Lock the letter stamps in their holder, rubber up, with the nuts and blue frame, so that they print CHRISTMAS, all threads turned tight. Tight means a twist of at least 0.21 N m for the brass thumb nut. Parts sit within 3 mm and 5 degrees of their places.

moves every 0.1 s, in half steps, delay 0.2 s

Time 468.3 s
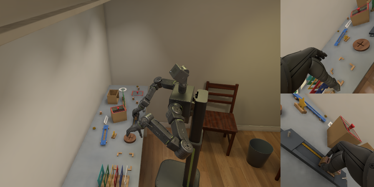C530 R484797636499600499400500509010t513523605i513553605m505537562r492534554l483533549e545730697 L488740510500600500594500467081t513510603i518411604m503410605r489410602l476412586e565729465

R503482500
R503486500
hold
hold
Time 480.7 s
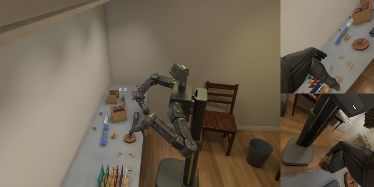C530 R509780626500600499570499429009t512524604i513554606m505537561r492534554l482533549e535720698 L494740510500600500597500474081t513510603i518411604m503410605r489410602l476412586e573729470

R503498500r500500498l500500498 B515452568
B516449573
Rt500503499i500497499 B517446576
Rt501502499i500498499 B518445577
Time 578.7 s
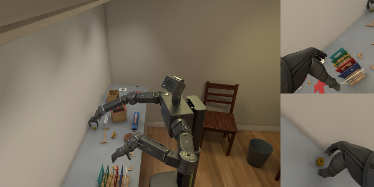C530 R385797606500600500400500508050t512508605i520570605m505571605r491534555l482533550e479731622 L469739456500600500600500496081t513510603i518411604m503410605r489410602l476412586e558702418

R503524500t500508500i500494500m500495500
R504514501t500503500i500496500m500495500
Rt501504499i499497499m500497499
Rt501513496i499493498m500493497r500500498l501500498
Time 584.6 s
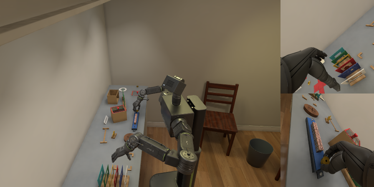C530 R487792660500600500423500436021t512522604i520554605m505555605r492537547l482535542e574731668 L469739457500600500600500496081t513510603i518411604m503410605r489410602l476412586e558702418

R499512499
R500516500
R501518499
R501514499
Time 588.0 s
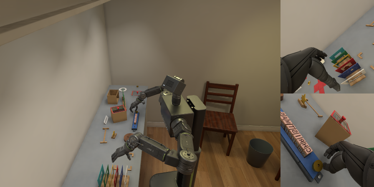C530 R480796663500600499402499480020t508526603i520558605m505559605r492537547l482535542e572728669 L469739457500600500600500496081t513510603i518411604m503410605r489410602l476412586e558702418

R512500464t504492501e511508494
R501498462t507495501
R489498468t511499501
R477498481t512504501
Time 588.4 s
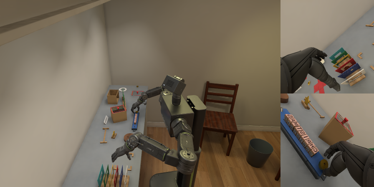C530 R483796659500600500402500480034t501512603i520558605m505559605r492537547l482535542e576728668 L469739457500600500600500496081t513510603i518411604m503410605r489410602l476412586e557702418

R467498496t510508501
R466498512t506511500
R474500527t501513499
R488500536t498513499
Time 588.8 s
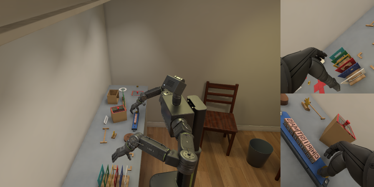C530 R481796656500600500402500480039t514507605i520558605m505559605r492537547l482535542e573729669 L469739456500600500600500496081t513510603i518411604m503410605r489410602l476412586e558702418

R505500541t494510499
R521502536t490504500
R532502522t489497501e529508489
R534504505t489491502e529506489
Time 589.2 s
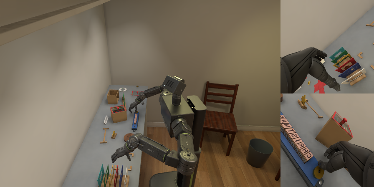C530 R477796660500600499402500481019t523527602i520558605m505559605r492537547l482535542e570728670 L469740456500600500600500496081t513510603i518411604m503410605r489410602l476412586e558702418

R532502487t487485503e525502491
R526502473t491480504e520498494
R518502464t496475504e510504496
R508502463t499473504
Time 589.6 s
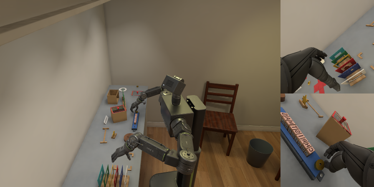C530 R481796661499600500402499480012t506535600i520558605m505559605r492537547l482535542e574728669 L469739457500600500600500496081t513510603i518411604m503410605r489410602l476412586e558702418

R495504468t506474504
R484508479t512479504
R473508496t517487503
R472508515t519495503
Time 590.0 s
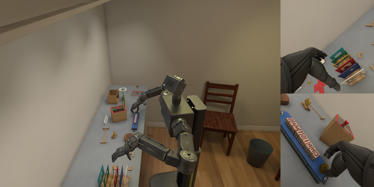C530 R482795656499600500402500480034t494512602i520558605m505559605r492537547l482535542e575728668 L469739456500600500600500496081t513510603i518411604m503410605r489410602l476412586e558701418

R479508527t522502503
R494510533t523508502
R509510534t519514501
R520512528t515518500
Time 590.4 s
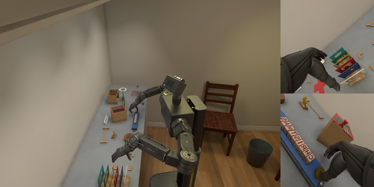C530 R478795658501600500402501480048t507498604i520558605m505559605r492537547l482535542e570728670 L469739456500600500600500496081t513510603i518411604m503410605r489410602l476412586e558701418

R526512516t509519500e529510489
R527512501t507518499
R525514485t505516499
R518514473t503514499
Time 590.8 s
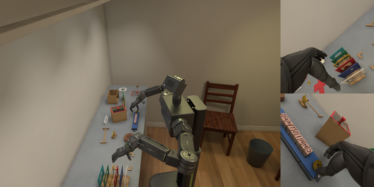C530 R480795662501600500402501480036t520510604i520558605m505559605r492537547l482535542e572727670 L469739456500600500600500496081t513510603i518411604m503410605r489410602l476412586e558701418

R509514464t502511499
R498514462t501509500
R487514468t502509500
R474514484t501507500
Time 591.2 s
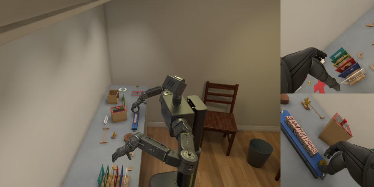C530 R483795659500600500402500480029t515518604i520558605m505559605r492537547l482535542e575728668 L470739456500600500600500496081t513510603i518411604m503410605r489410602l476412586e557702418

R466504501t497503500
R471500516t495495500i500501500r500499501l500499501e473504508
R481498526t495493500r500497503l501498504
R495498534i500501500r500498505
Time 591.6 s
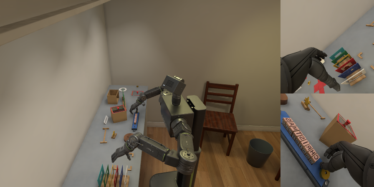C530 R479797656500600500402500480021t517525604i520558605m505559605r492537547l482535542e572728669 L469739456500600500600500496081t513510603i518411604m503410605r489410602l476412586e558702418

R512500537t495493500l500499503
R525502532t494491501r500500503
R533502520t494488501l500500501
R535502503t496486502
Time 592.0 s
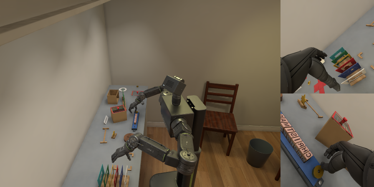C530 R477796661500600499402499480020t515527603i520559605m505559605r492534551l482533546e570728670 L469739456500600500600500496081t513510603i518411604m503410605r489410602l476412586e558702418

R532502484t499485502
R523500470t502488502e518504493
R512500462e510504496
R499498463t505499501e499508499
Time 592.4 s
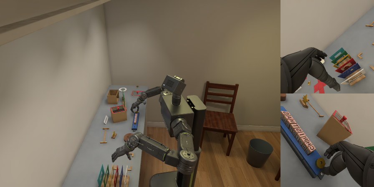C530 R482797662500600499402499480033t506514604i520560605m505559605r492534553l482533547e574728669 L469739457500600500600500496081t513510603i518411604m503410605r489410602l476412586e558702418

R488500472t504503500
R478500485t503506500
R470498499t502508499
R469498515t501510499
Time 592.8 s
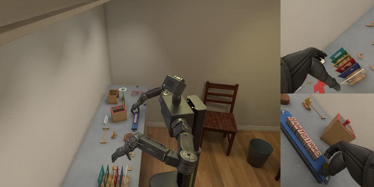C530 R482797656500600500402500480039t512508605i520560605m505559605r492534553l482533547e575729668 L469739456500600500600500496081t513510603i518411604m503410605r489410602l476412586e558702418

R475500529t498511499
R490500537t494511499
R505502541t490510499
R522502535t488503500
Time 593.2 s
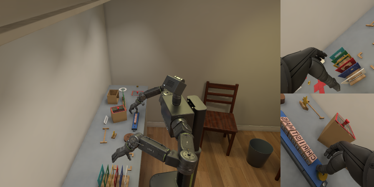C530 R478796657500600499402500481030t523517604i520560605m505559605r492534553l482533547e570729670 L469739456500600500600500496081t513510603i518411604m503410605r489410602l476412586e558702418

R533502523t489497500
R534502505t491492501e532504489
R532502487t494488502e527506490
R529502478t498487502
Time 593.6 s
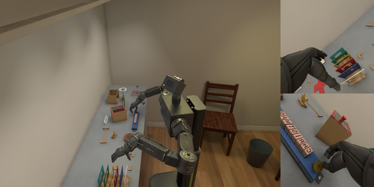C530 R480796662500600499402499480017t510530602i520560605m505559605r492534553l482533547e572728670 L469739457500600500600500496081t513510603i518411604m503410605r489410602l476412586e558702418

R531502485t502487502
R530500492t506490502
Rt509495502
Rt506501501r500500501l500500501
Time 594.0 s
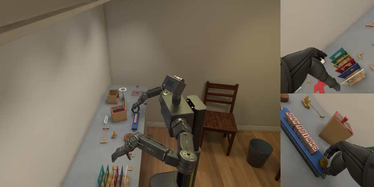C530 R484797660500600500402500480029t503518603i520560605m505559605r492534553l482533547e576728668 L469739457500600500600500496081t513510603i518411604m503410605r489410602l476412586e558701418

Rt504505500m500501500r500500502
Rl500500501
Rr500500502l500500501
R503500500500494500500i500501500l500500501
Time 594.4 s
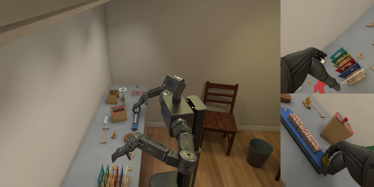C530 R486797660500600500402500480031t512516605i520560605m505560605r492534554l482533548e578728667 L469739456500600500600500496081t513510603i518411604m503410605r489410602l476412586e558701418

R503502500501466499500e487504505
R501502501501434499500l501500501
R499502501500408500500
R499500501499396501500m500501500e445522514
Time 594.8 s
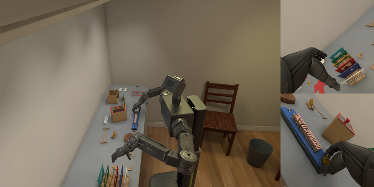C530 R486797660501600500404501471030t512518605i520560605m505560605r492534555l482533549e578728667 L469739456500600500600500496081t513510603i518411604m503410605r489410602l476412586e558701418

R499498499497392503500
R501496499497398503500
R501496499500426503500
R500496500
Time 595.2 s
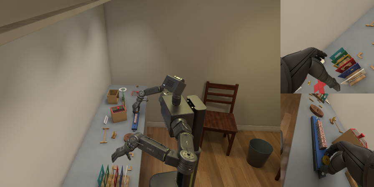C530 R486798660501600500436500423030t512518605i520560605m505561605r492534555l482533550e570731670 L469739457500600500600500496081t513510603i518411604m503410605r489410602l476412586e558702418

hold
R503498500500496500500
hold
hold
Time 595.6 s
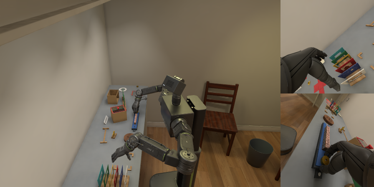C530 R486797660500600500457500410030t512518605i520560605m505561605r492534555l482533550e563731671 L469739457500600500600500496081t513510603i518411604m503410605r489410602l476412586e558702418

hold
R503500500500502500500t500505500i500496500m500496500
R503498500500504500500
R503498500500506500500t500505500i500496500m500496500
R503498500500508500500t500502500i500501500m500496500
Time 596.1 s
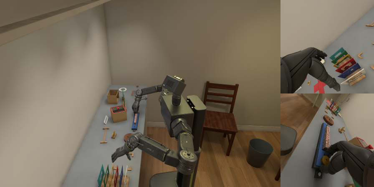C530 R486797660500600500457500410028t512519605i520560605m505560605r492534555l482533550e562731671 L469739457500600500600500496081t513510603i518411604m503410605r489410602l476412586e558702418

R503500500500508500500t500500499m500498500
R503500500500510500500t501512497i499494499m500496499r500500499
R503500500500530500500t502522492i499489497m500492496r500500497l500500498
R503498500500554500500t502515496i499492498m500494497e544504489
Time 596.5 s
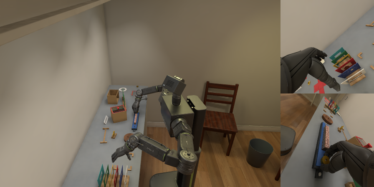C530 R486797660500600499453499412024t512522605i520558605m505557605r492534555l482533550e563731671 L469739457500600500600500496081t513510603i518411604m503410605r489410602l476412586e558702418

R501498499500576500500t503516495i499492498m500493497
R503498497501590501500t504519494i498491497m500492497r500500498l500500498
R503498497501596501500t504520493i498490497m500491497r500500498e553474487
R501498499500600503500t504522492i498488497m500490497r500500498l500500498e544472489
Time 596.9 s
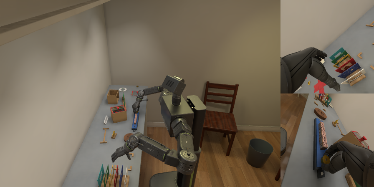C530 R486797661500600500433500426020t511524604i520557605m505556604r492534553l482533548e569731670 L469739457500600500600500496081t513510603i518411604m503410605r489410602l476412586e558702418

R503498497499600501500t505524490i498487496m499488495r500500498l500501498
R503498497499600501500t505526489i498485496m499487495r500500498e538522481
R503498497499600501500m500488495r500500498l500501498
R501498499500602503500t505524490i498486495
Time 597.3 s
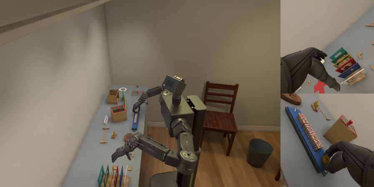C530 R486798660501600501404501474019t512525604i520557605m505556605r492534550l482534545e577727668 L469739456500600500600500496081t513510603i518411604m503410605r489410602l476412586e558701418

R500498497500602503500t505523491r499501498l500501498e501564482
R499498499501604501500t505521492i499487496m499489496e476542499
R500498500501602501500t505520493i499488497m499490496e448506520
R500498500501600501500r500501499e424478536
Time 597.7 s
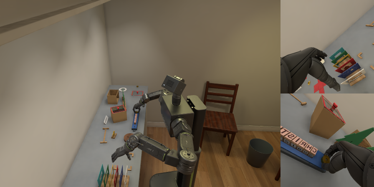C530 R486798660501600499405501530019t511525604i519557605m505556605r492534548l482535543e581737664 L469739457500600500600500496081t513510603i518411604m503410605r489410602l476412586e557702418

R500498500501588501500t505519493e415460540
R500498500503574500500i498489497m500491497r500501500e412454537
R500496503501562499500t504519494r500501500e403432535
R501496501501550499500t504518494m500492497e402416530
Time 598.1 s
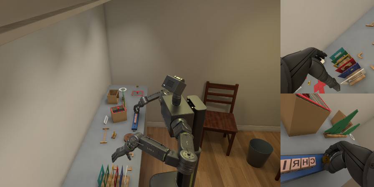C530 R486797660499600499435500576019t512525604i520557605m505556604r492535547l482535542e572735668 L469739457500600500600500496081t513510603i518411604m503410605r489410602l476412586e558702418

R500498500501532499500
Ri499491497m500494497
Rm500494498
hold
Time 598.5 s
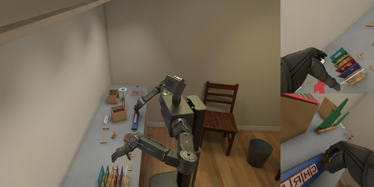C530 R486797660499600500461500592019t513524604i520556605m505555604r492536547l482535542e557724673 L469739456500600500600500496081t513510603i518411604m503410605r489410602l476412586e558701418

Rt504519493i498490497
Rt503517495i498491498
Rt501507498i499496499m500497499e493490502
R501500499t500499500i501500500m500501500
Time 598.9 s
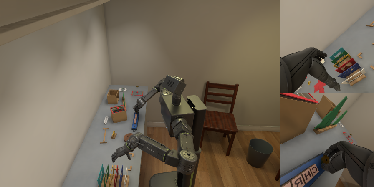C530 R486797660499600500463500593019t512524604i520556605m505555605r492536547l482535542e555723673 L469739457500600500600500496081t513510603i518411604m503410605r489410602l476412586e558702418

Ri501501500
R501500499500502500500t500499500i500502500m500502500
Rt501498500i500502500m500502500
Rt501495500i500504500m500505500
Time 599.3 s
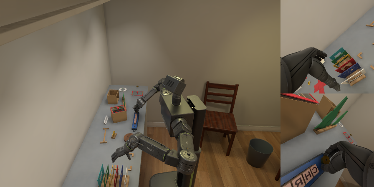C530 R486797660499600500463500593023t512522604i521558605m504557605r492536547l482535542e554722673 L469739457500600500600500496081t513510603i518411604m503410605r489410602l476412586e558701418

Rt501489500i500510500m500511500r500500501l500499501
Rt500487500i499513500m501513500r500498505l501498505
Ri499509500m501509500r500499504l500499503
Rr500498504l500499505
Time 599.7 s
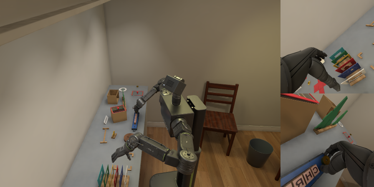C530 R486798660500600500464500593033t512517604i521563605m504563605r492536547l482535543e554722673 L469739456500600500600500496081t513510603i518411604m503410605r489410602l476412586e558701418

Rr500498503
Rl501499503
R501498501r500500502
R501496501e496490502
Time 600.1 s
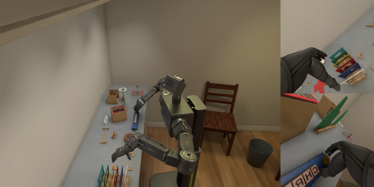C530 R486798660500600500464500593051t512508604i520572605m505571605r492533552l482533548e554722673 L469739456500600500600500496081t513510603i518411604m503410605r489410602l476412586e558702418

R503482500l500500501e504488501
R503466500r500501501e509478503
R507440513500496500500e527464501
R509420531500494500500e545450496 Le500500500
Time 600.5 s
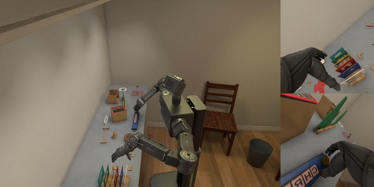C530 R486797660500600500464500593052t512507604i520572605m505571605r492533554l482533550e554721673 L469739457500600500600500496081t513510603i518411604m503410605r489410602l476412586e558701418

R517422563500490500500e565436490
R523440594500488500500e577438486
R530462620500486500500e575454480
R533480631501486501500
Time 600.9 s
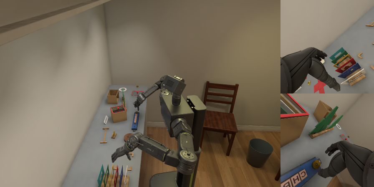C530 R487787663500600500462500592052t512507604i520572605m505571605r492534555l482533550e561714673 L469739456500600500600500496081t513510603i518411604m503410605r489410602l476412586e558702418

R533494628501486501500
R531502618501488501500
R525508596501490501500
R520512569501492501500
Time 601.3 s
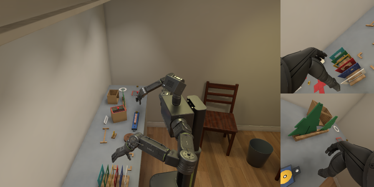C530 R492782685500600499454501589052t512507604i520572605m505572605r492534555l482533550e572707670 L469739456500600500600500496081t513510603i518411604m503410605r489410602l476412586e558702418

R512512539
R506508520
hold
hold
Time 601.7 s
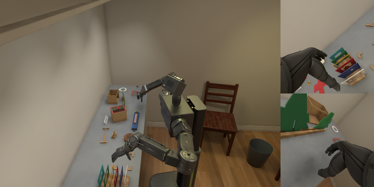C530 R495783698500600499449501586052t512507604i520572605m505572605r492534555l482533550e574705669 L469739457500600500600500496081t513510603i518411604m503410605r489410602l476412586e558702418

hold
hold
B500496500
B500488500
R501500501 B500477501
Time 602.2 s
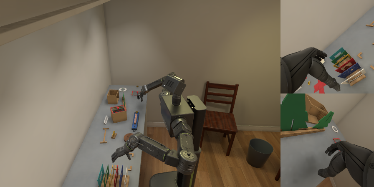C530 R495784699500600500449500586052t512507604i520572605m505572605r492534555l482533550e574705669 L469739457500600500600500496081t513510603i518411604m503410605r489410602l476412586e558702418

B501467501
B501458501
B501451501
B501445502
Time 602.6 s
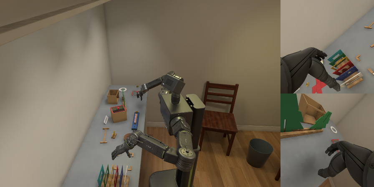C530 R493783707499600500449500586052t512507604i520572605m505572605r492534555l482533550e572705678 L468740464500600500600500496081t513510603i518411604m503410605r489410602l476412586e556702427

B501441502
B500440502
B500440501
B501441501
